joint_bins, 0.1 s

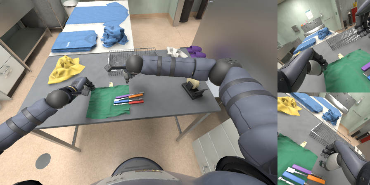R joints 75 21 -89 96 41 -72 80, 574 14 943, 0 10 -100, 100 8 0, 15, tips 15 32 125, 21 61 125, 4 62 125, -13 62 121, -27 64 109. L joints 26 56 -46 115 17 -45 66, 553 214 914, 30 -26 -92, -95 0 -31, 0, tips 14 -44 123, 22 -52 126, 3 -50 125, -13 -50 122, -27 -52 109. Torso joints 737. Base. Head -6 54. Camera 123 -7 1438, 58 -6 -81, -10 -99 0

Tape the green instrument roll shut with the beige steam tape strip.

126 137 127 142 125 121 133 38 128 128 128 128 128 128 128 128 128 128 128 128 128 128 128 127 139 129 130 142 136 126 0 128 128 128 129 127 128 128 128 128 128 128 128 128 128 128 128 128 128 128 128 128
